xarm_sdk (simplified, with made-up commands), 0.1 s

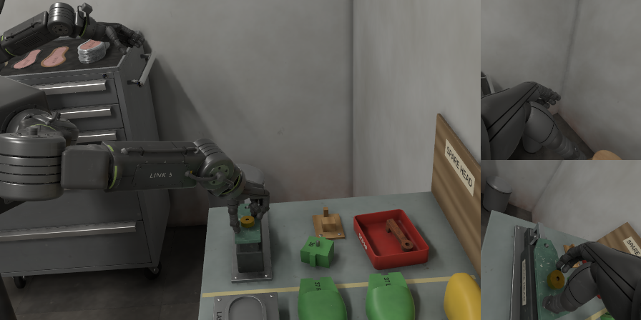R 280 -522 923, 0 0 -100, 100 5 0, 47, tips 13 8 105, 20 68 105, 5 68 105, -8 34 56, -18 33 50. L 547 137 1111, 31 -70 -65, -93 -38 -3, 81, tips 13 10 103, 18 -89 104, 3 -89 105, -11 -90 102, -24 -88 86. Base. Camera -388 -1198 1558, 62 63 -47, 68 -73 -9
right.set_servo_cartesian([280.2, -522.5, 922.7, -180.0, 0.1, 92.6])
right.set_gripper_position(497)
right.move_thumb(12.7, 8.4, 104.7)
right.move_index(19.9, 68.0, 105.5)
right.move_middle(5.4, 68.3, 105.3)
right.move_ring(-8.2, 33.8, 55.6)
right.move_little(-17.8, 32.6, 49.8)
left.set_servo_cartesian([547.1, 136.6, 1110.8, -177.3, -49.7, -69.9])
left.set_gripper_position(850)
left.move_thumb(12.6, 10.3, 103.3)
left.move_index(17.8, -89.0, 104.3)
left.move_middle(3.4, -89.5, 105.3)
left.move_ring(-10.6, -90.1, 102.1)
left.move_little(-23.6, -87.9, 85.7)
base.move(0.0, 0.0, 0.0)

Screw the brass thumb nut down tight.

right.set_servo_cartesian([281.7, -521.7, 922.2, -180.2, 0.1, 97.5])
right.set_gripper_position(422)
right.move_thumb(12.3, 12.0, 104.7)
right.move_index(19.9, 63.1, 105.4)
right.move_middle(5.4, 63.3, 105.3)
right.move_ring(-8.2, 33.9, 55.1)
right.move_little(-17.5, 32.5, 49.8)
left.set_servo_cartesian([547.8, 136.5, 1110.4, -177.2, -49.7, -69.9])
base.move(0.2, -0.1, 0.0)
